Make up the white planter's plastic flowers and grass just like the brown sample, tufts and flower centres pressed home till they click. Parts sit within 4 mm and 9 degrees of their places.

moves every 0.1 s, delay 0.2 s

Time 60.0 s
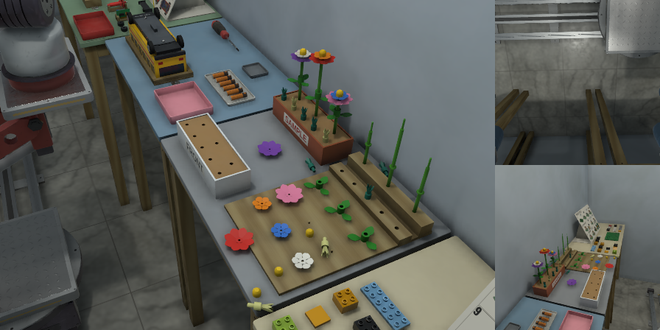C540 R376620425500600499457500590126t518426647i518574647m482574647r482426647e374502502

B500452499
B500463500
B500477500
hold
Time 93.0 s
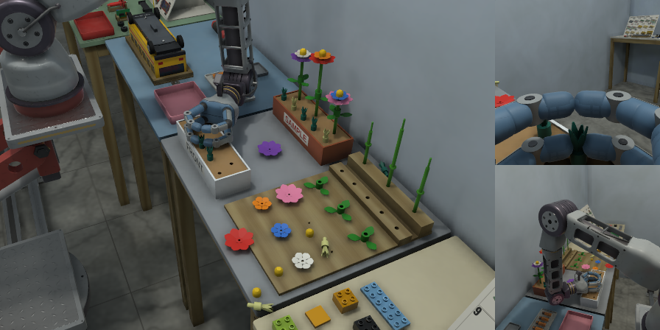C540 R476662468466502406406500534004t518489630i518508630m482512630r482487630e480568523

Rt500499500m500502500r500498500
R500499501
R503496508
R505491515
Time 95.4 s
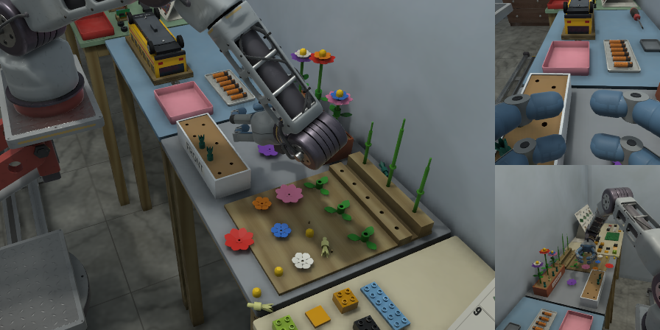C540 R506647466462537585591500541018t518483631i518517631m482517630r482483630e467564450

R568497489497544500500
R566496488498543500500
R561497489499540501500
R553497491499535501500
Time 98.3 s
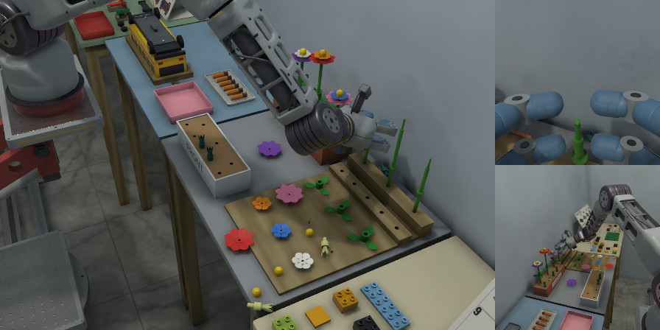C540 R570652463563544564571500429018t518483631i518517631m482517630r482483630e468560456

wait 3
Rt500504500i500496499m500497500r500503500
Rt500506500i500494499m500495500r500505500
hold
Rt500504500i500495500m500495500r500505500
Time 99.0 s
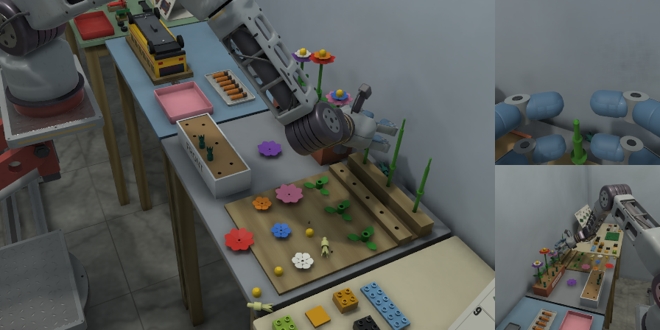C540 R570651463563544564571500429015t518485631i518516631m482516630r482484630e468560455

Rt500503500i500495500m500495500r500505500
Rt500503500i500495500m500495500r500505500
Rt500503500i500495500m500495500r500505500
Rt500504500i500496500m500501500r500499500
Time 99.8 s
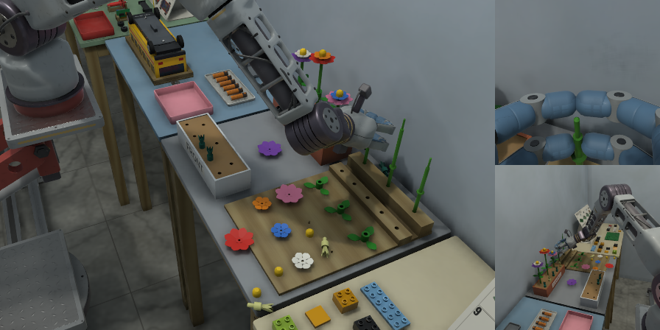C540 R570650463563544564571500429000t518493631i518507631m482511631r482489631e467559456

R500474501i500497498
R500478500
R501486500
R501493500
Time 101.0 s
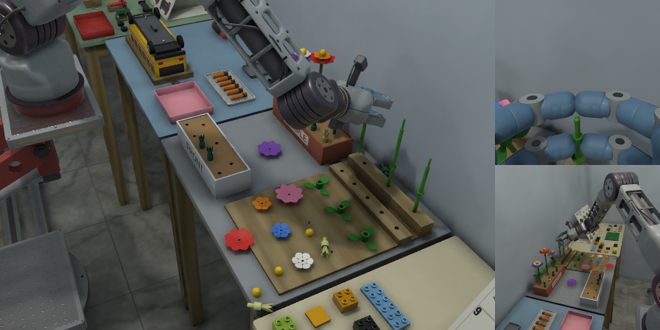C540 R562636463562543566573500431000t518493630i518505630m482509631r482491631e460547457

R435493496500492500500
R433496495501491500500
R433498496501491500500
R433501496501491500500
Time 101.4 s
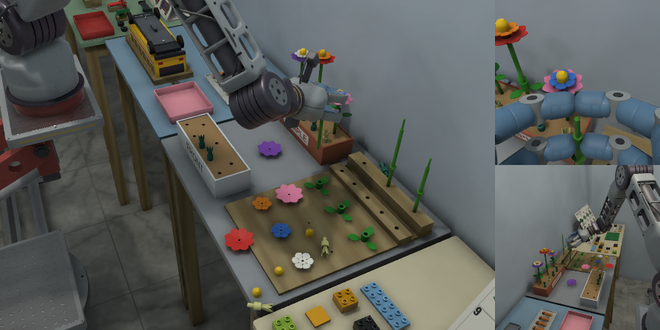C540 R539633461556543571578500438000t518493630i518505630m482509631r482491631e451538455

R434503496501491500500
R438506496501492500500
R445508497500492500500
R459508497500494501500
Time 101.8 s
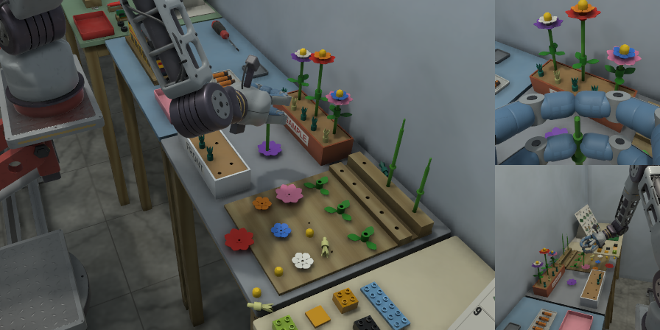C540 R511633460548541577585500447000t518493630i518505630m482509631r482491631e440532450

R473506498500496501500
R487503499
hold
Rt500501499
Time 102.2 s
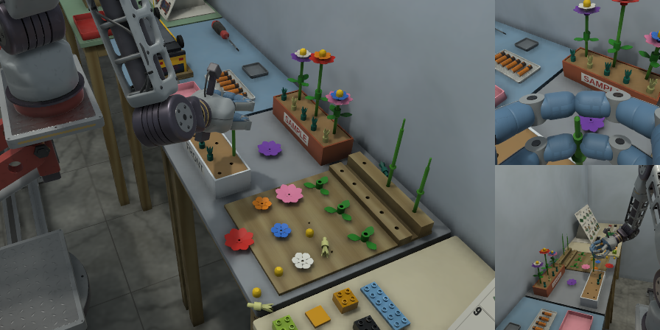C540 R495636459543542580588500453000t518493630i518505630m482509631r482491631e433530446

hold
R499501500i500498499
R498505497
R497509495
R499510496
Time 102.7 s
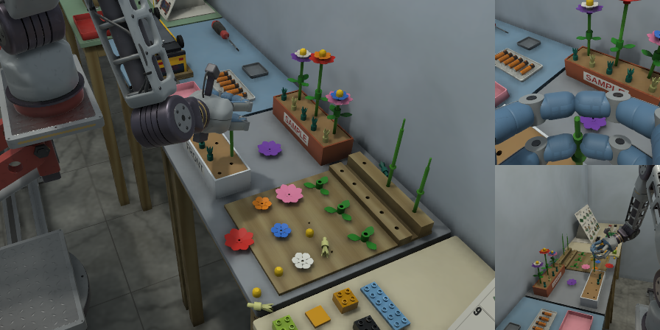C540 R495636459542542580588500453000t518492630i518505630m482509631r482491631e434530446

R500508499
R500507501
R500506501
R500505500
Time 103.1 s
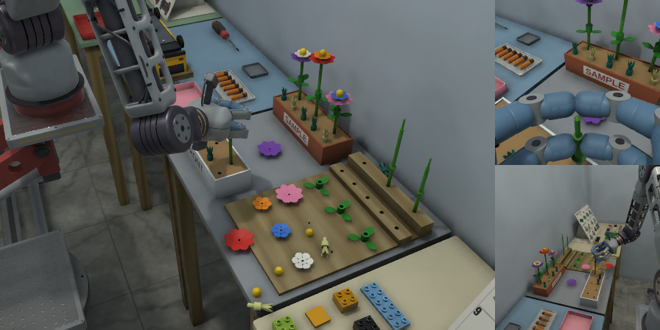C540 R494640458542542580588500453000t518492630i518505630m482509631r482491631e435533443

R500505499i500497499
hold
hold
hold
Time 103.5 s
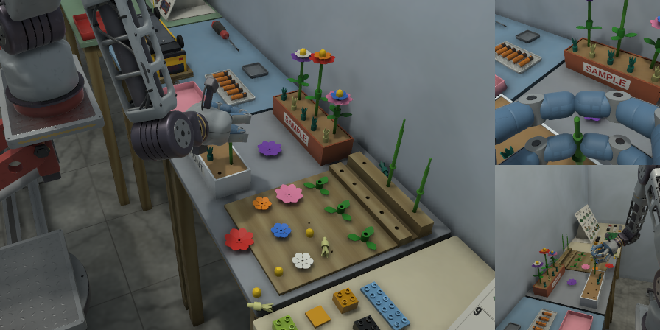C540 R494642458542542580588500453000t518492630i518505630m482509631r482491631e436534442

R500505500i500498499
R500510500
R500513500
R500511500
R500507500
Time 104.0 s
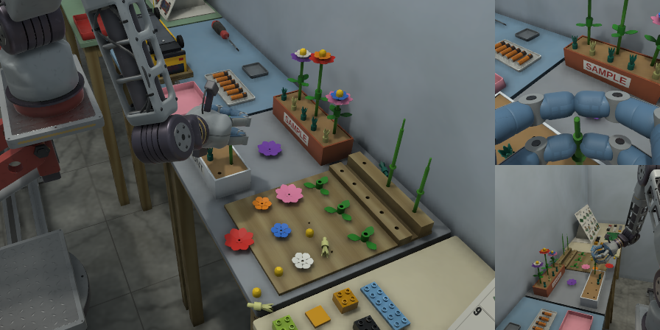C540 R494645458542542580588500453000t518492630i518505630m482509631r482491631e437537441

hold
hold
hold
R500492500
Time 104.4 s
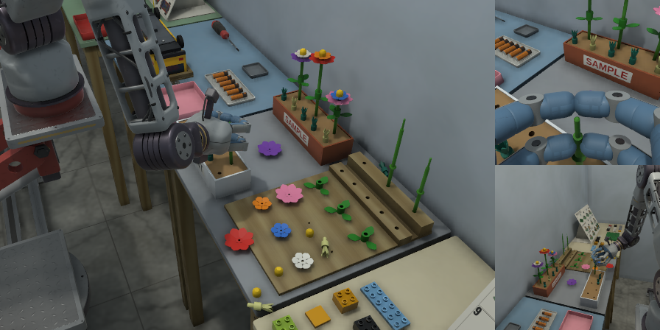C540 R494648458542542580588500453000t518492630i518505630m482509631r482491631e438538440

R500485500
R500481500
R500481500
R501481502
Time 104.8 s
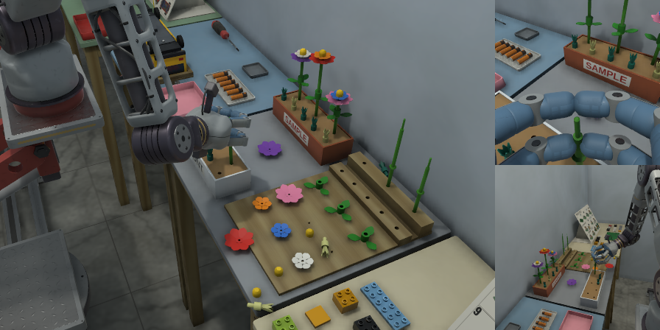C540 R494644458542542580588500453000t518492630i518505630m482509631r482491631e436536441

R502484504
R502491504t500501499
Ri500499499
R500500500
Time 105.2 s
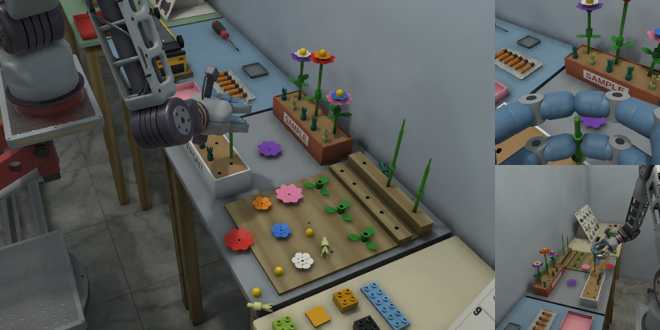C540 R495636459542542580588500453000t518492630i518505630m482509631r482491631e434531445

hold
R500501500501500499500i500498499
R499507499502500499500
R499513497503500499500
R499517496503500499500
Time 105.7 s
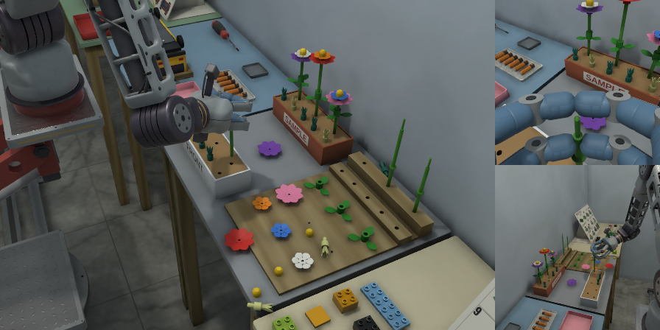C540 R495636459543541581588500453000t518492630i518505630m482509631r482491631e434530445

R499518496504500498500
R499516497t500502500
R500514499502500499500i500497499
R500511501
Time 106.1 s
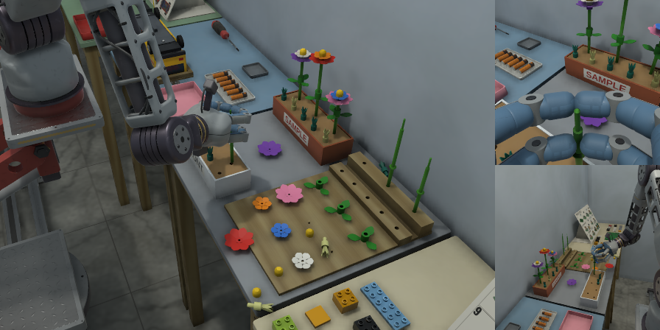C540 R494643457543536583589501453000t518492630i518505630m482509631r482491631e437538439

R500511502t500502499
R501513502
R501514502
hold
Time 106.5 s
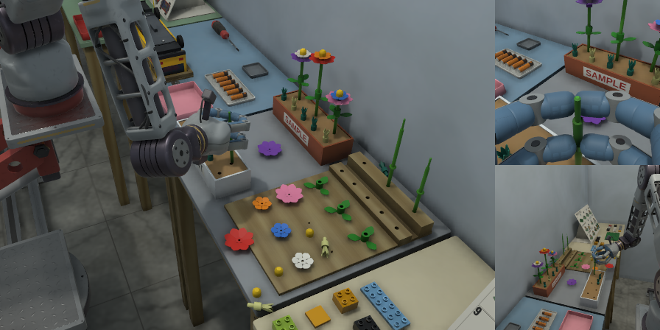C540 R494645457544534583589500453000t518492631i518505630m482509630r482491630e438540438

R501514503
R501514504
Rt500501499i500498499
Ri500498498
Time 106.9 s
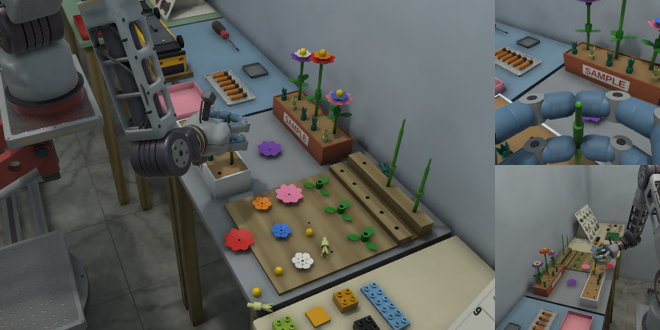C540 R494645456544535583588500453000t518493631i518505630m482510629r482491628e437539438

R501512505
R501507505
R501501505
R502495506i500498499
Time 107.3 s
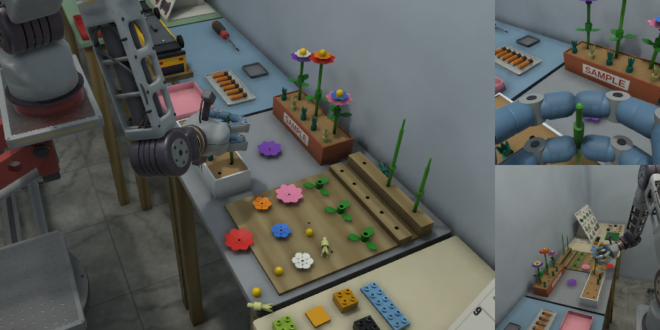C540 R494645456544536583588500453000t518492630i518505630m482510629r482491628e437539438

R502491505
R501492503
hold
hold
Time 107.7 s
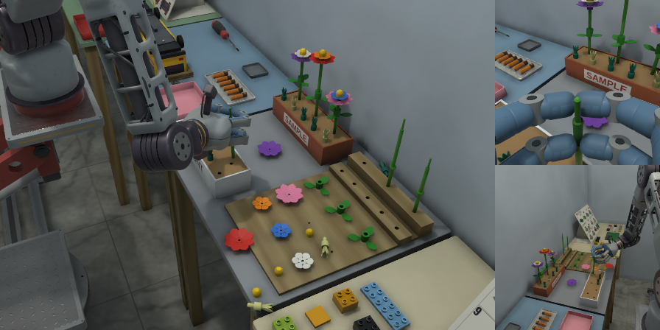C540 R494643458543535583589500454000t518492630i518505630m482509631r482491631e437538440

hold
hold
hold
Rt500502499i500497499
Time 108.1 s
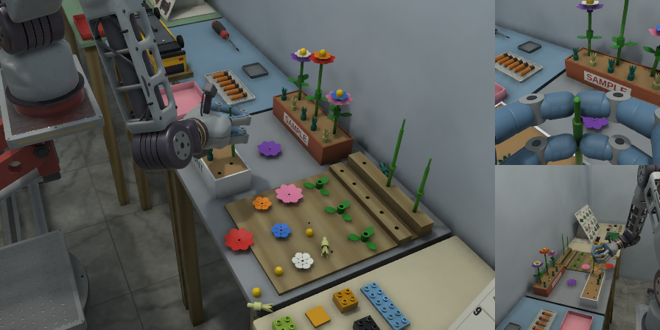C540 R494642458543535583589501454000t518492630i518505630m482509631r482491631e437537440

hold
hold
hold
Rt500501499i500498499
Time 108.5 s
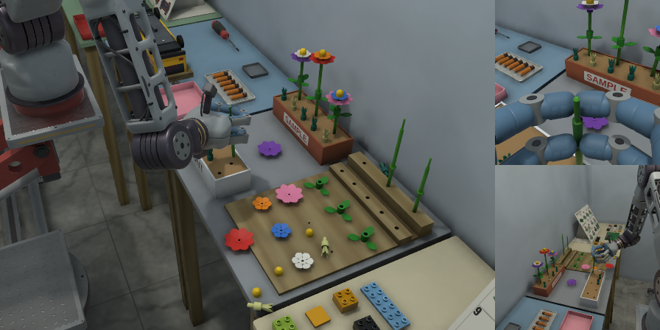C540 R494642458543535583589500454000t518492630i518505630m482509631r482491631e437537440

hold
hold
R500502499496500502500
R500505498493500504500
R500507499493500503500
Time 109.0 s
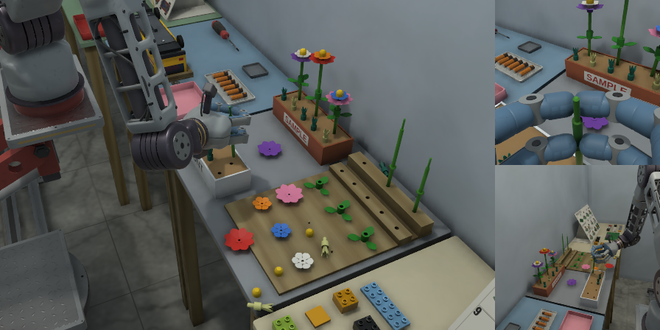C540 R494643458543535583589501454000t518492630i518505630m482509631r482491631e437537440

R500508500496500502500
R500507501498500501500
R501507501
R501509502
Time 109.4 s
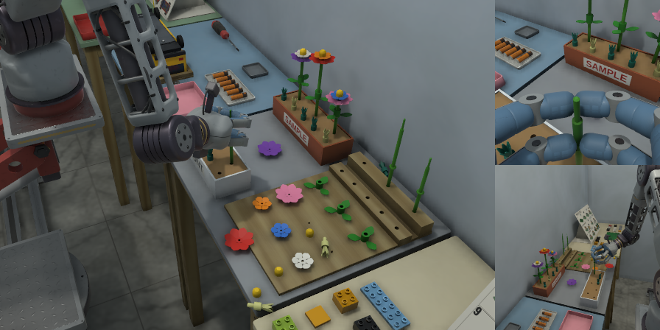C540 R494645458542543580588500453000t518492630i518505630m482509631r482491631e437535442

R500511501t500502499
hold
hold
hold
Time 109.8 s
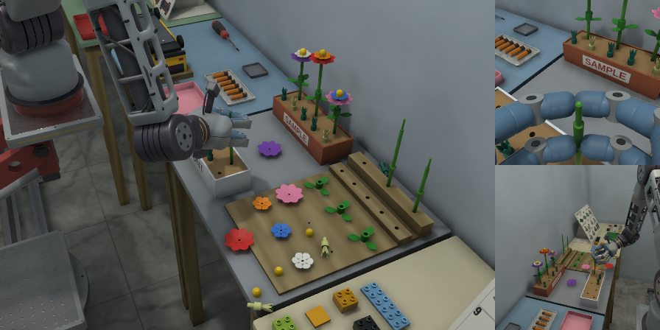C540 R494645457542544579588500453000t518492630i518505630m482510629r482491629e437535442

R500504503t500501499
R500497504
R501492505
R502488505
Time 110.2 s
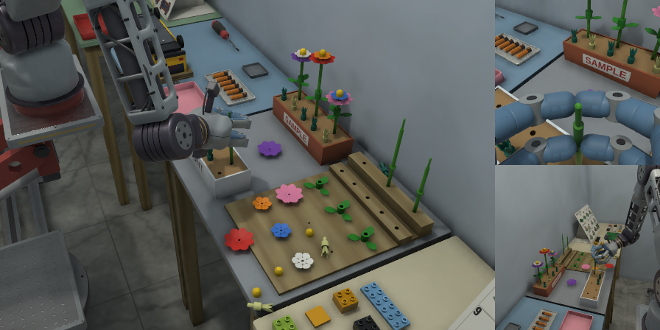C540 R494645457542545579588500453000t518492630i518505630m482509630r482491630e436535442

R501491503
hold
hold
hold
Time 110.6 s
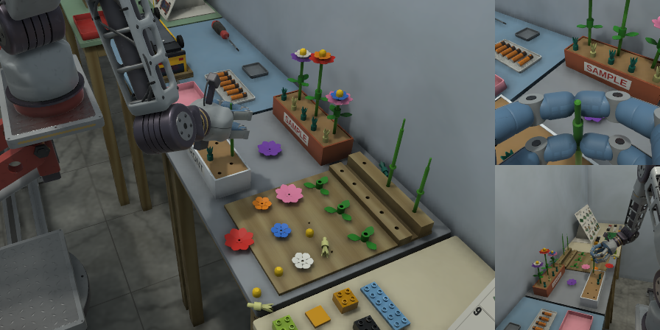C540 R495642459542544580589500453000t518492630i518505630m482509631r482491631e435532444

R500505498498500500500
R499509496496500501500
R499510497496500501500
R500509499
R501508501499500500500
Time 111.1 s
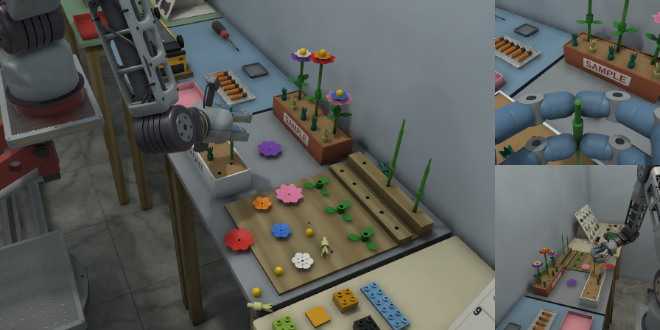C540 R494644458541546578589500453000t518492630i518505630m482509631r482491631e436533444

R501507501
R500506501
R499505500
hold
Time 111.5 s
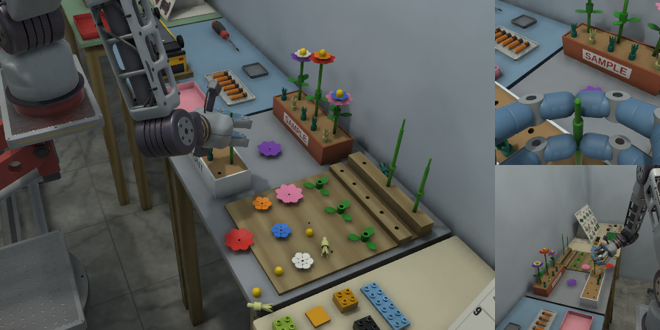C540 R494647458541548577589499454000t518492630i518505630m482509631r482491631e437534443

R500501499
hold
hold
R500505500
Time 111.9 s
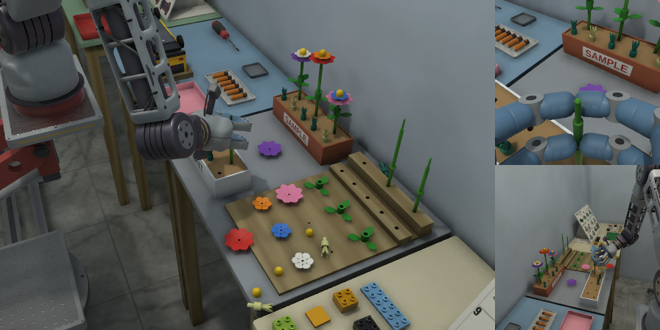C540 R494648458541548577588499453000t518492630i518505630m482509631r482491631e437535443

R500510500
R500512500
R500510500t500502499
R500507500
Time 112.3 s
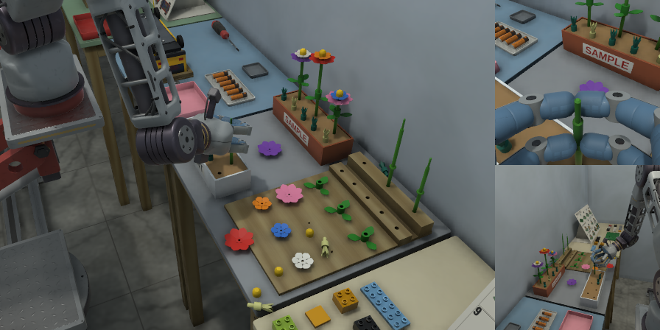C540 R494651458541548577589499454000t518492630i518505630m482509631r482491631e438537442

hold
hold
hold
Rt500499500i500501500m500498499r500501499
Rt500494500i500507500m500504499r500496499
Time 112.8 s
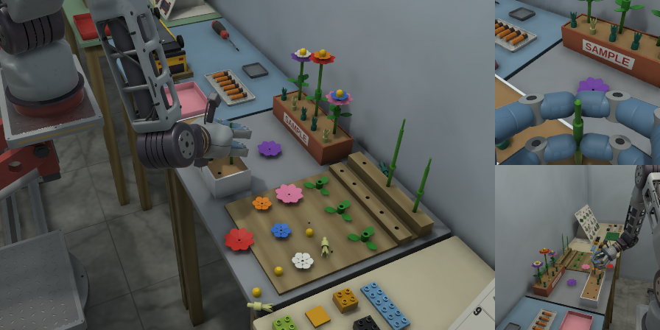C540 R494653458541548577588499453000t518492630i518505630m482509631r482491631e439538441

Rt500490502i500511500m500508500r500492500
Rt500492500i500511500m500509500r500491500
Rm500509502r500491502
Rm500507501r500492502
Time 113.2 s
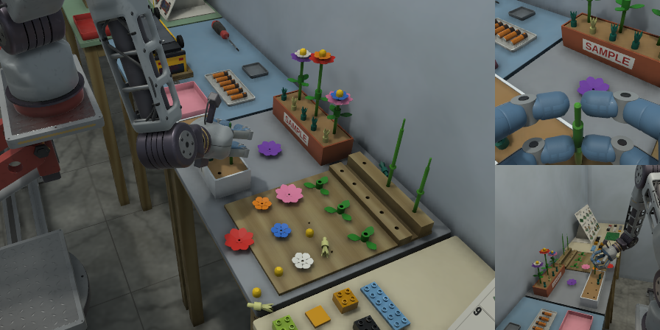C540 R494653458541548577589499453011t518485631i518512630m482512629r482488629e439538441

Rm500502501
Rm500499500r500499501
Rr500502500
hold
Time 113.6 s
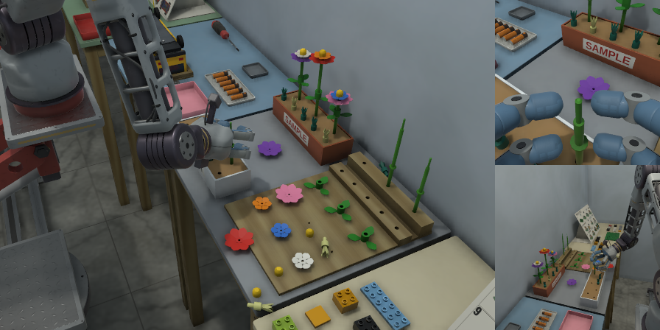C540 R494653458541548577589499453019t518483630i518518630m482519631r482480631e439539440

hold
R500499499
R496495493
R492491485
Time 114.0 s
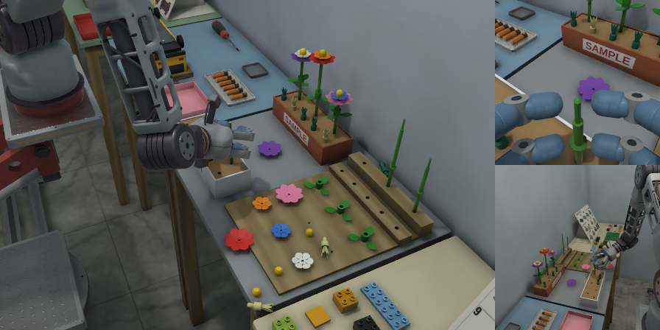C540 R494653458541548577589499453019t518483630i518518630m482518631r482482631e439539440

R489485478
R487481473
R486475470
R491471469500501500500
